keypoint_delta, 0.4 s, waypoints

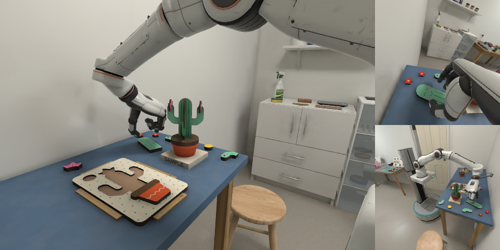R -155 260 767, -12 96 27, 83 -5 55, 39, tips 21 25 167, 22 108 169, 9 62 106, -14 57 94, -30 55 85. Base. Camera 319, 0 28 96, 100 -2 0

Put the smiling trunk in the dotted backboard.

R501548501496500497504499502t501500500i500501500m500500500r500500500l500500500
